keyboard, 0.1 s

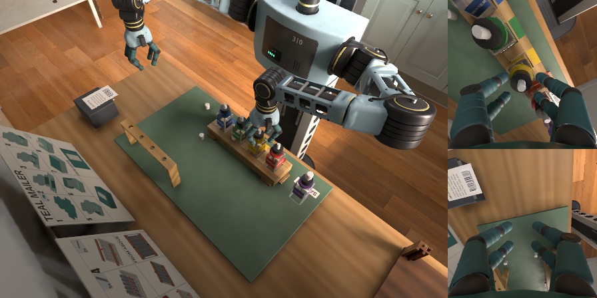R -274 634 806, 0 100 0, 84 0 54, 30, tips 18 -23 131, 19 23 131, -19 23 131, -19 -23 131. L 121 711 538, 0 100 0, 98 0 18, 41, tips 19 28 131, 19 -29 131, -19 -28 131, -19 28 131. Base. Camera 1659, 0 83 56, 100 -1 0

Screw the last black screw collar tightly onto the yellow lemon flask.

L> w3 q12
